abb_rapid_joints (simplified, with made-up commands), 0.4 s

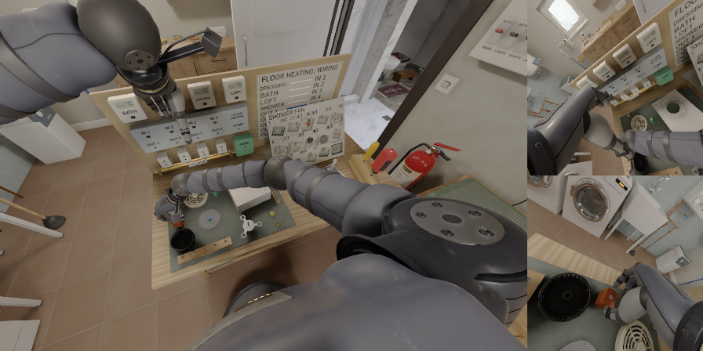R joints 60 1 -89 60 71 -39 -12, 531 150 63, 0 0 -100, 34 94 0, 25, tips 15 19 124, 15 75 125, 6 43 74, -10 40 66, -21 39 60. L joints 105 16 -81 102 70 -97 83, 514 -21 460, 0 0 -100, -100 0 0, 96, tips 15 12 123, 21 -106 124, 4 -106 125, -13 -107 122, -28 -104 102. Torso joints 811. Base. Head -27 53. Camera 117 -33 715, 54 -28 -79, -45 -89 0
T_ROB_R: MoveAbsJ [59.8,0.7,-89.4,59.8,70.8,-39.1,-12.2], v10, fine, tool0;
T_ROB_R: g_MoveTo 25.3;
T_ROB_R: Set_thumb [15.0,18.8,124.1];
T_ROB_R: Set_index [15.4,75.0,124.9];
T_ROB_R: Set_middle [6.1,43.3,74.3];
T_ROB_R: Set_ring [-9.8,40.0,66.2];
T_ROB_R: Set_little [-21.0,39.4,59.9];
T_ROB_L: MoveAbsJ [104.7,16.1,-80.6,101.8,69.5,-97.0,82.7], v10, fine, tool0;
T_ROB_L: g_MoveTo 96.0;
T_ROB_L: Set_thumb [15.1,12.0,123.1];
T_ROB_L: Set_index [21.1,-105.7,124.2];
T_ROB_L: Set_middle [4.0,-106.2,125.3];
T_ROB_L: Set_ring [-12.5,-106.9,121.6];
T_ROB_L: Set_little [-28.1,-104.4,102.2];
Set_torso [811.0];
Set_base [0.0,0.0,0.0];
Set_head [-27.0,52.6];

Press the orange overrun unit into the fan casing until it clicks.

T_ROB_R: MoveAbsJ [59.0,0.3,-89.3,58.3,71.0,-38.4,-13.4], v20, fine, tool0;
T_ROB_R: g_MoveTo 25.5;
T_ROB_R: Set_thumb [15.0,18.6,124.1];
T_ROB_R: Set_middle [6.6,43.4,73.5];
T_ROB_R: Set_little [-21.6,39.5,59.5];
